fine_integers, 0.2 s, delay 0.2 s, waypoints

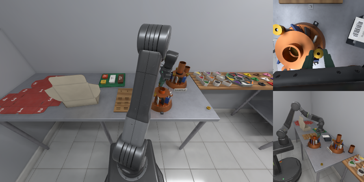R 529 -270 145, 0 17 -99, 100 -1 0, 26. Base. Head -6 42. Camera -85 -10 646, 74 -7 -67, -10 -99 0
52925,-27040,14546,-21449,-21188,-1879,2551,0,0,0,-1012,7376

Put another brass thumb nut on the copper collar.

52923,-26955,14468,-21424,-21165,-1925,3435,12,13,6,-1143,7424
